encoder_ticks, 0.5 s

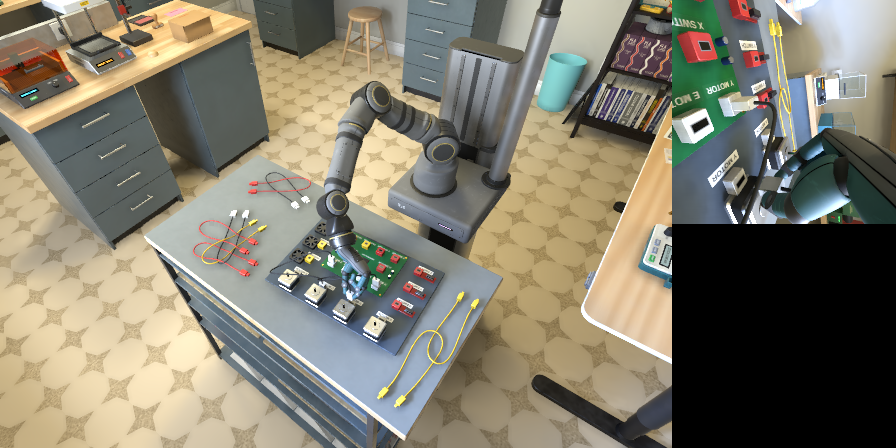R joints 52 49 61 94 8 33 -122, 583 61 925, 57 7 -82, -6 100 4, 6, tips 13 27 104, 13 52 105, 5 38 52. Torso joints 510. Base. Camera 1006 405 1758, -51 -45 -73, -62 78 -5
2635,2608,2744,3122,2141,2424,664,6,13,27,104,13,52,105,5,38,52,510,0,0,2048

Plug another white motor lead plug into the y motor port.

2595,2615,2707,3099,2120,2441,680,0,15,40,100,15,40,100,5,38,52,510,0,0,2048
